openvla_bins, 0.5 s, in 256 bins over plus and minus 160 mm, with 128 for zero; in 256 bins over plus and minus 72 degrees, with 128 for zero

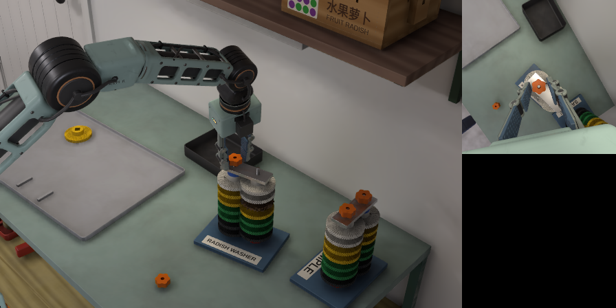R 9 5 1472, 0 61 80, 88 -39 29, 41. Base. Camera 1116, 0 -80 -59

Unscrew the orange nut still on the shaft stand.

128 127 129 131 190 186 75 128 128 128
